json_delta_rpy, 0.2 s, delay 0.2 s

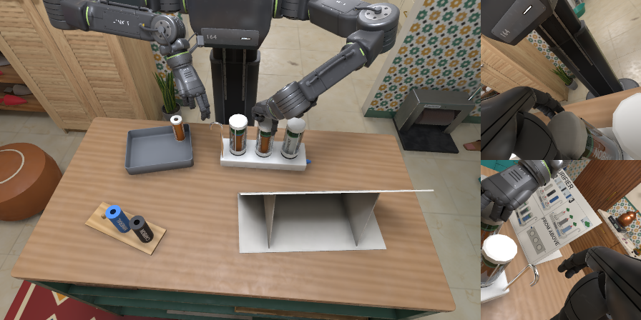R 447 -61 248, 0 0 -100, 82 57 -1, 74, tips 13 -4 105, 20 82 106, 5 83 105, -8 33 56, -18 32 50. L 423 136 169, 0 -1 -100, 85 53 -1, 62, tips 12 -2 105, 20 -77 105, 5 -76 105, -8 -34 56, -18 -33 50. Base. Camera 1012 85 775, -59 -3 -80, -6 100 2

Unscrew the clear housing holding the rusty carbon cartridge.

{"right": {"position": {"x": -0.2, "y": 0.3, "z": 0.1}}}
